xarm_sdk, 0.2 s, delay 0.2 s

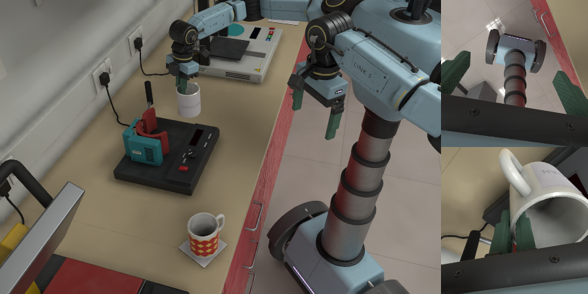R 466 -459 1004, 13 4 -99, -28 96 0, 6. L 371 91 1229, 0 0 -100, 0 -100 0, 110. Camera 899 634 1795, -35 -66 -67, -88 47 0
right.set_servo_cartesian([465.7, -458.9, 1004.2, 179.9, 7.9, -163.5])
right.set_gripper_position(47)
left.set_servo_cartesian([370.7, 91.0, 1229.1, -180.0, 0.0, 0.1])
left.set_gripper_position(850)

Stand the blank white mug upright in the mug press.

right.set_servo_cartesian([497.4, -433.3, 1002.6, 179.6, 8.2, -188.0])
right.set_gripper_position(0)
left.set_servo_cartesian([370.5, 91.2, 1229.2, -180.0, 0.0, 0.1])
